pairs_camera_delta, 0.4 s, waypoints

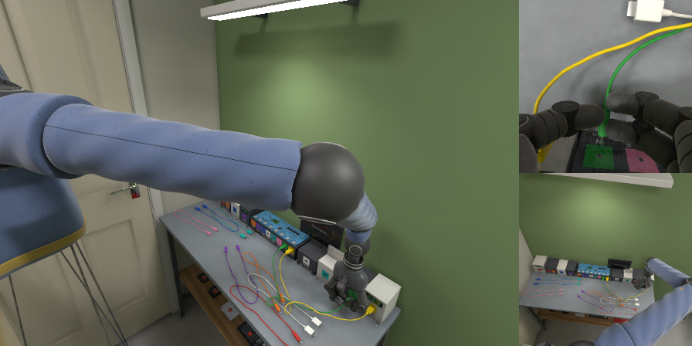R 292 450 891, -1 91 42, -70 -30 64, 0, tips 0 -13 159, 15 10 160, -15 11 160. Base. Camera 814, 1 -91 -41

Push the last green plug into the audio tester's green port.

position x=+9 y=-4 z=+7 rotation rx=+0.0 ry=+0.9 rz=+0.5 grip=-1 thumb thumb_x=+0 thumb_y=+21 thumb_z=-15 index index_x=+0 index_y=-16 index_z=-11 middle middle_x=+0 middle_y=-17 middle_z=-10 | base forward=+0 left=+0 turn_left=+0.0
